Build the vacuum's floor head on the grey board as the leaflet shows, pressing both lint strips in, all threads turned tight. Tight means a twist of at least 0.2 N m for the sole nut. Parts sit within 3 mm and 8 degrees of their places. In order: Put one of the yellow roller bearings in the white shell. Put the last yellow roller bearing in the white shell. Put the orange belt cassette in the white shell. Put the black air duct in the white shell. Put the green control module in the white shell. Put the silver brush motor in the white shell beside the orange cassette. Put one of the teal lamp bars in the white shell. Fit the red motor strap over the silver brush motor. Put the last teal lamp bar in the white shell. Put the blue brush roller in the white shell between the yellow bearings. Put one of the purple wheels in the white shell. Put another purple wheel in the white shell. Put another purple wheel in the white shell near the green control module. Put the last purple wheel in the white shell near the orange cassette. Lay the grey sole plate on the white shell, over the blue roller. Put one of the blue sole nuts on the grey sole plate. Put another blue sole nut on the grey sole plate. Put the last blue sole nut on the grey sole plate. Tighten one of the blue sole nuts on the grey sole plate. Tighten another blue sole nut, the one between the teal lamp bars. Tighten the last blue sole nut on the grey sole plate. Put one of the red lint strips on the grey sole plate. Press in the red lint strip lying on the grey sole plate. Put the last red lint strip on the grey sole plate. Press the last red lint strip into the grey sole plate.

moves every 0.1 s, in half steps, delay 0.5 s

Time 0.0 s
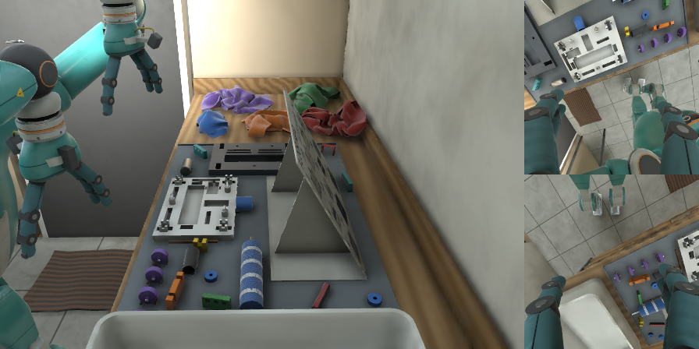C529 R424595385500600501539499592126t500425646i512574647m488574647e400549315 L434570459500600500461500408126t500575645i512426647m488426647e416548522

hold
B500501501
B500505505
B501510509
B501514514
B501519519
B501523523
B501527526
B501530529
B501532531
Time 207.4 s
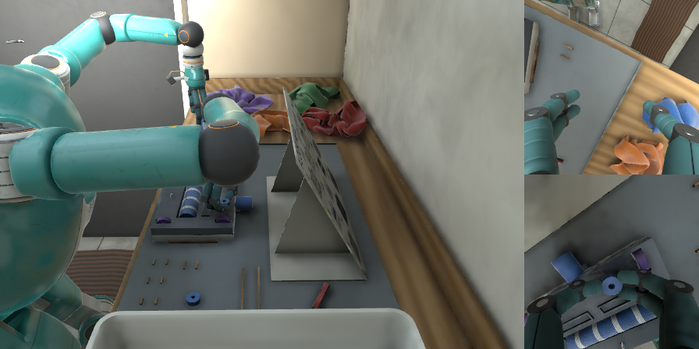C529 R478635458500600500457500410016t500481629i512515631m488515631e488567384 L452616554500600500461500592090t500554646i512448647m488447647e381559580

R502502500500486500500
R500500500
hold
hold
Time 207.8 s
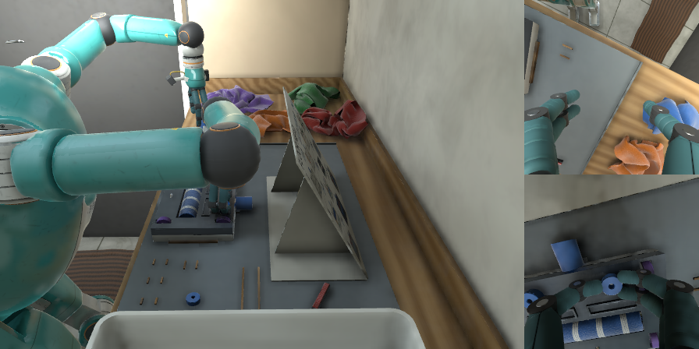C529 R478637458500600500490500401017t500481630i512515631m488514631e489567385 L452616554500600500461500592090t500554646i512448647m488447647e381559580

R500502500500506500500t500506498i500494497m500494497
R500504500500522500500
R500504500500560500500i500494497
R500504500500596500500m500493497e500494500
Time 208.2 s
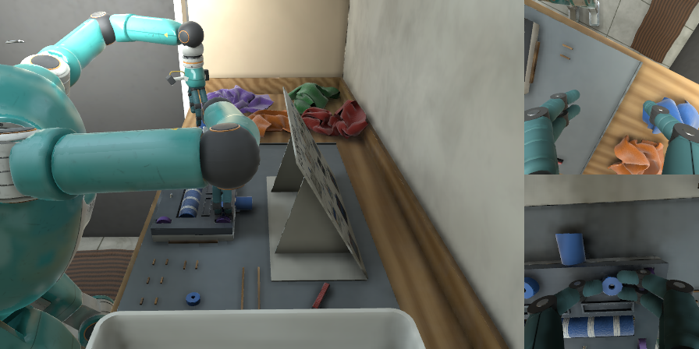C529 R478638458500600500503500400016t500481629i512515630m488514630e489568385 L452616554500600500461500592090t500554646i512448647m488447647e381559580

R500504500500614500500
R498502500500618500500
R498502500500620500500
R498504500500620500500e501498506
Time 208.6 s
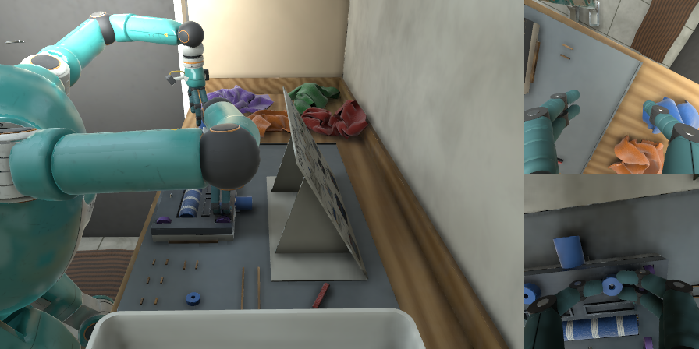C529 R478638458500600500489500401015t500482629i512514630m488514630e489568385 L452616554500600500461500592090t500554646i512448647m488447647e381559580

R498504502500618500500
R498502502500618500500
R500502502500616500500e499494504
R500502502500616500500
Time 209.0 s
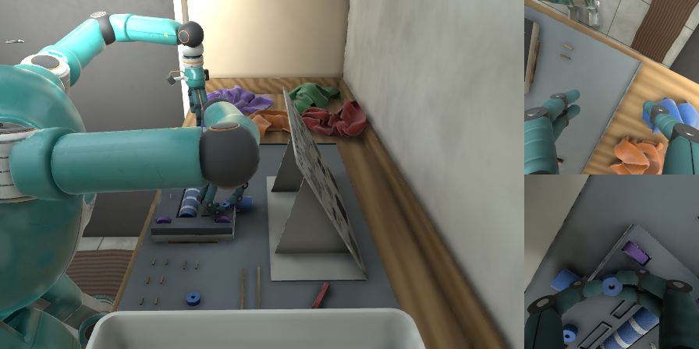C529 R478638458500600500418500442015t500482629i512514630m488514630e489567385 L452616554500600500461500592090t500554646i512448647m488447647e381559580

R500502502500618500500
R500504502500610500500e500496500
R500502502500568500500
R500502502500524500500
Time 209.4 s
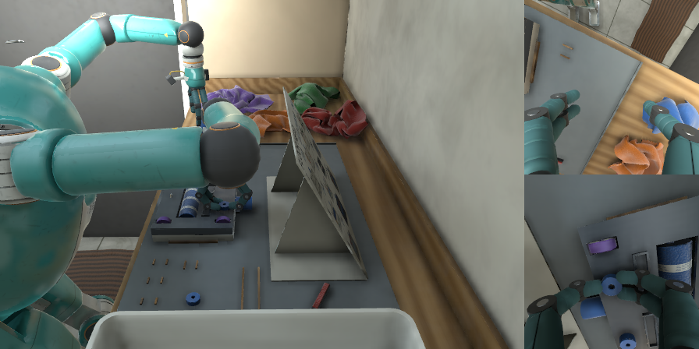C529 R478638458500600500404500527015t500482629i512513630m488513630e489567385 L452616554500600500461500592090t500554646i512448647m488447647e381559580

hold
hold
R500502502500500500500t500505498i500497498m500496498
Rt500502499i500499499m500499499
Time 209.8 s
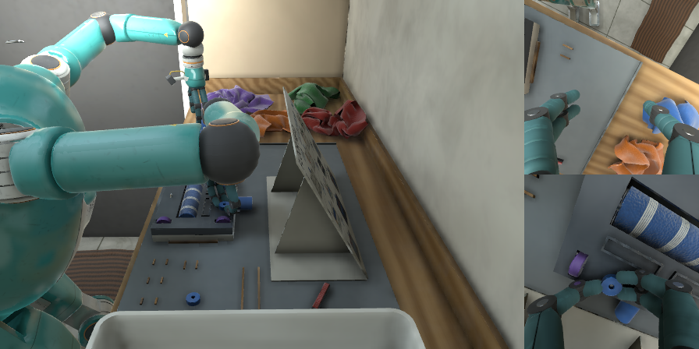C529 R478638458500600500454500589015t500481629i512513630m488513630e488566385 L452616554500600500461500592090t500554646i512448647m488447647e381559580

Rt500499500i500501500m500501500
Rt500498500i500502500m500502500
Rt500497500i500504500m500503500
Rt500496500i500505500m500504500
R500500500t500495500i500507501m500507501
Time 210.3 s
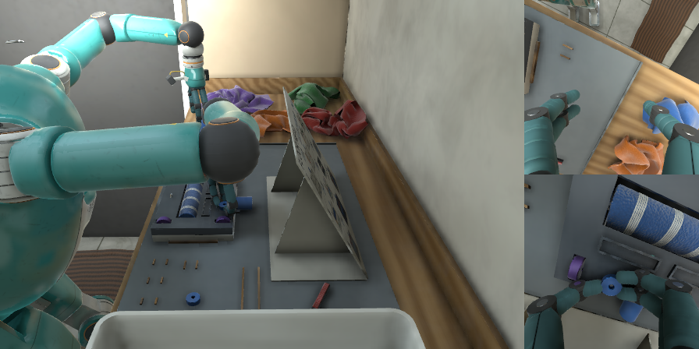C529 R478638458500600500459500591015t500481629i512513630m488513630e488566385 L452616554500600500461500592090t500554646i512448647m488447647e381559580

Rt500497500
Rt500501500
Rt500502500
Rm500501500
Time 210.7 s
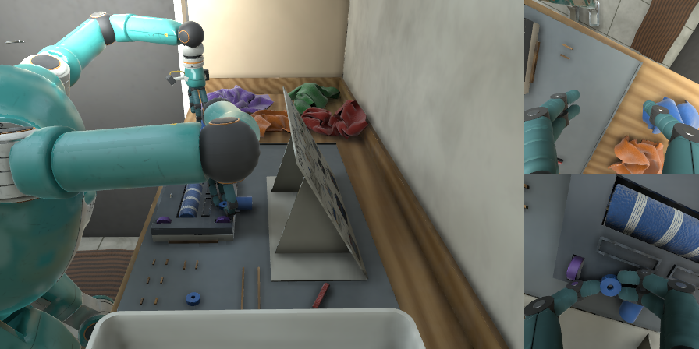C529 R478638458500600500458500591021t500478630i512516630m488516630e488566386 L452616554500600500461500592090t500554646i512448647m488447647e381559580

R500498500
hold
R500498500
hold
hold
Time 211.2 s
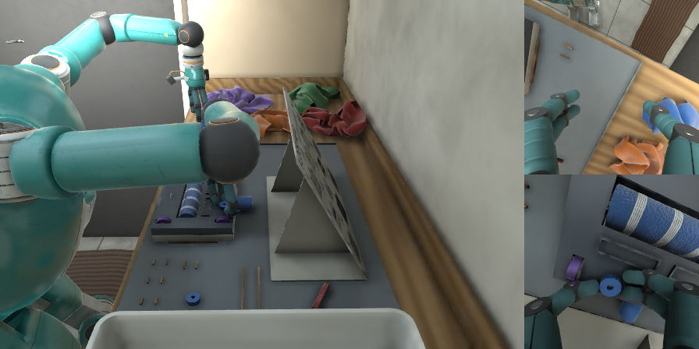C529 R478638458500600500458500591029t500476629i512522631m488522631e488566386 L452616554500600500461500592090t500554646i512448647m488447647e381559580

hold
R500482500
R500462500
R500452500
R500450500
R500456500
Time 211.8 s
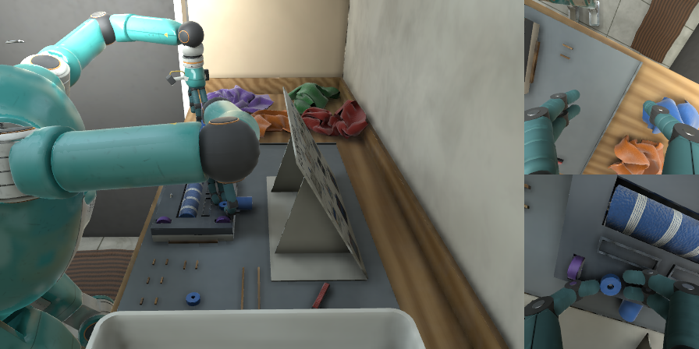C529 R478638458500600500458500591029t500476629i512522631m488522631e488566385 L452616554500600500461500592090t500554646i512448647m488447647e381559580

R500468500
R500484500
hold
R500500500
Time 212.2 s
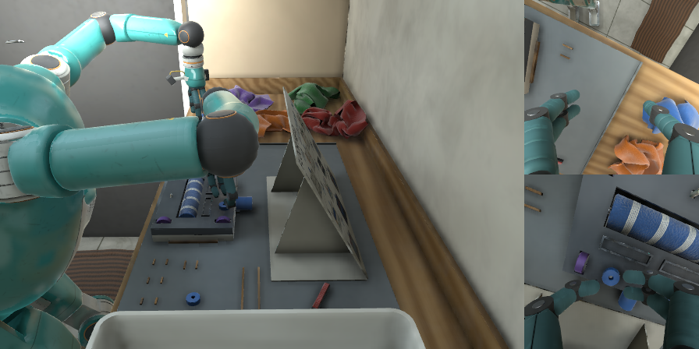C529 R478631458500600500458500591029t500476629i512522631m488522631e488562385 L452616554500600500461500592090t500554646i512448647m488447647e381559580

hold
B500500499
B501501490
B503503474
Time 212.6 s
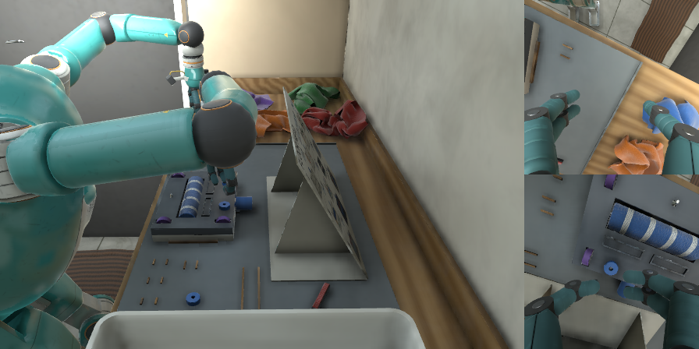C529 R478624458500600500458500591029t500476629i512522631m488522631e487559384 L452616554500600500461500592090t500554646i512448647m488447647e381559580

B506506457
B508507444
B509508438
B509508437
R500500500 B508507442
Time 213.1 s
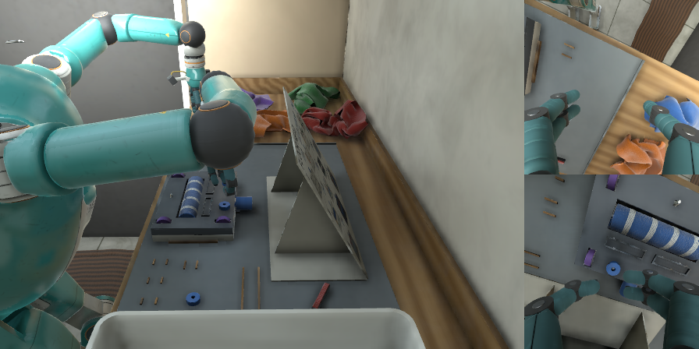C529 R479624456500600500460500592029t500476629i512522631m488522631e487559383 L454616553501600500463500593090t500554646i512448647m488447647e383559580

B506505454
B504504470
B501502488
hold
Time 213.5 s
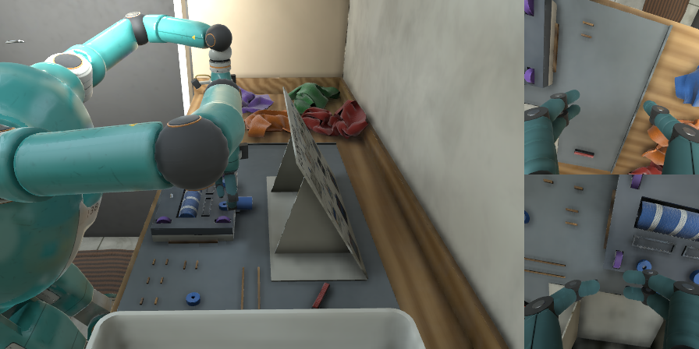C529 R482624441500600500476500597029t500476629i512522631m488522631e479559369 L475616541500600500480500598090t500554646i512448647m488447647e407559580

hold
hold
hold
hold
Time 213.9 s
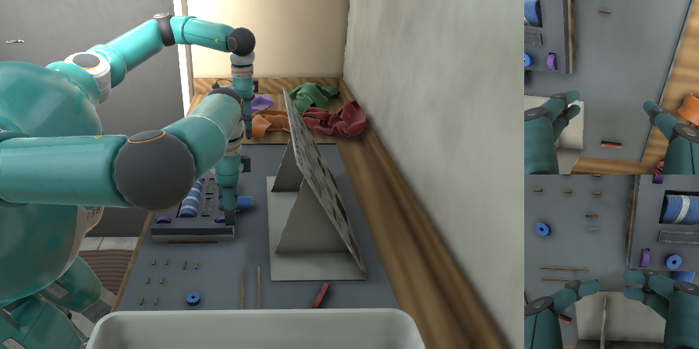C529 R484624430500600500488500599029t500476629i512522631m488522631e469559358 L488616530500600500492500600090t500554646i512448647m488447647e428559577

hold
R498484498500492500500t500496500i500504500m500504500
R498472491500480500500
R492476480500454500500t500497500
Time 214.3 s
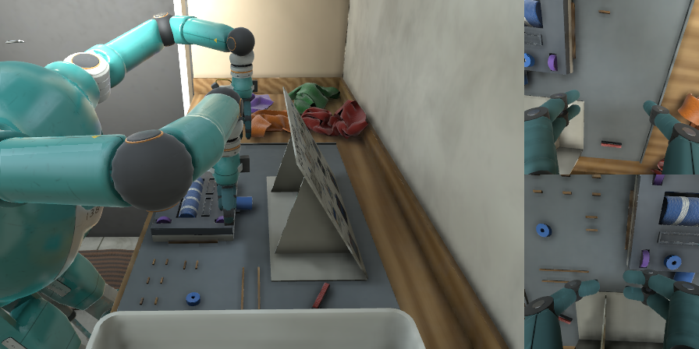C529 R483624430500600500488500599029t500476629i512522631m488522631e469559358 L487616530500600500492500600090t500554646i512448647m488447647e428559577

R486486468500430500500
R486494460500418502500
R486498460500412502500e479502463
R484502460500410500500e476502460
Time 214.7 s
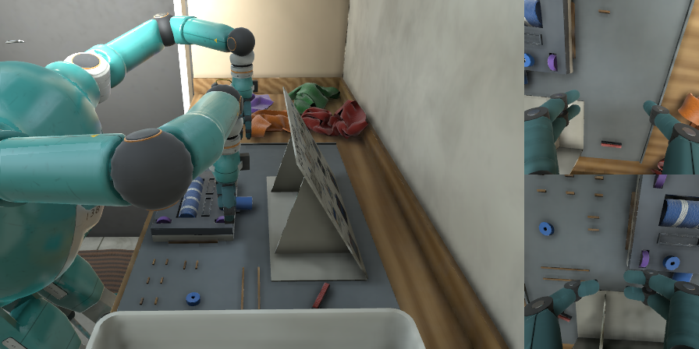C529 R483621430500600500484500599032t500475629i512524631m488524631e469558357 L488616530500600500492500600090t500554646i512448647m488447647e428559577

R482506459500410500500e475506462
R484518460500410502500e477512464
R488532463500410502500
R488548471500414502500
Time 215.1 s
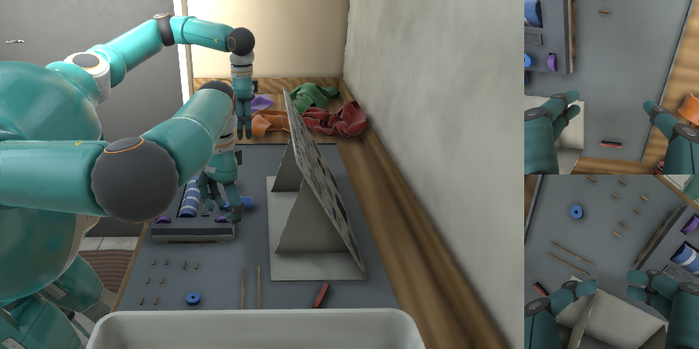C529 R481619423500600500436500577036t500473629i512526631m488526631e466558351 L488616530500600500492500600090t500554646i512448647m488447647e428559577

R490558479500418500500
R495558487500430500500
R498554491500442500500
R499544496500460500500
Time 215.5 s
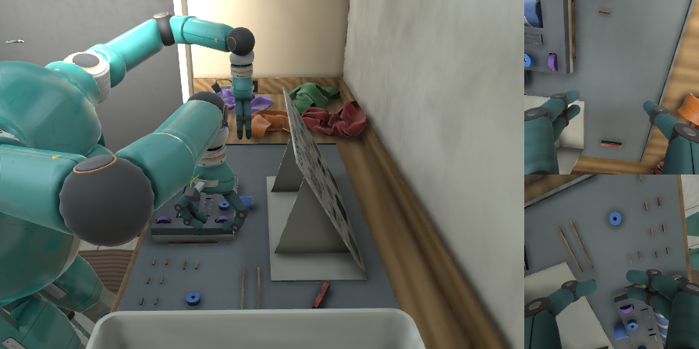C529 R477622414500600500402500519036t500473629i512526631m488526631e461559342 L487616530501600500492500600090t500554646i512448647m488447647e428559577

R498534500500476500500
R498524500500488500500
R500516500e502500502
R500508500
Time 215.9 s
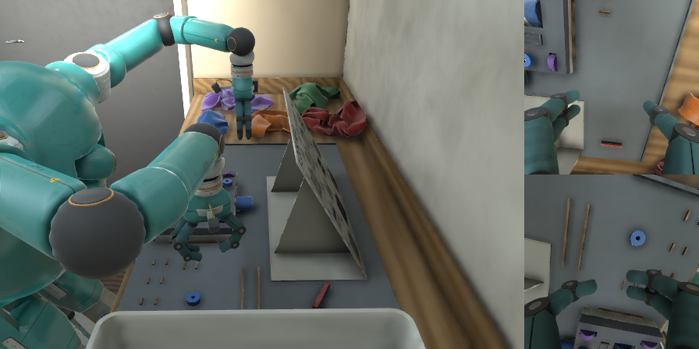C529 R476634410500600500407500463036t500473629i512526631m488526631e458566337 L488616530500600500492500600090t500554646i512448647m488447647e428559577

R500504502
R500504500
hold
hold
